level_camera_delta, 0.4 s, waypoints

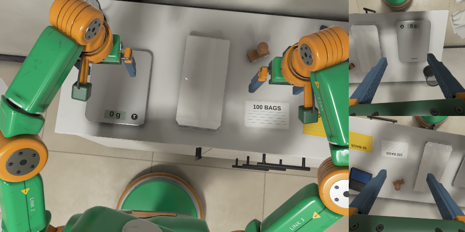R 208 673 168, 0 100 0, -100 0 5, 80. L -127 643 198, 0 100 0, -100 0 4, 80. Camera 953, 0 99 16, 100 0 0

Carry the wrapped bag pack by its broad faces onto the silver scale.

R496506503501500503448 L495498495500502500500
